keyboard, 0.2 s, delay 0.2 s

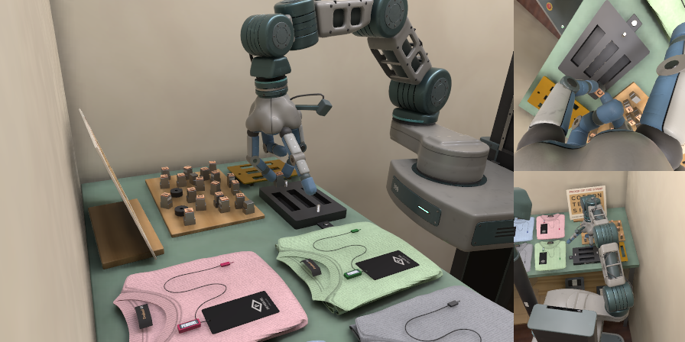R 50 282 701, 12 99 6, -91 14 -39, 13, tips 0 -16 158, 126 0 136, 0 16 157, 23 0 98. Base. Camera 353, 1 37 93, 100 -2 0

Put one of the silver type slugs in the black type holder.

> f7 x13
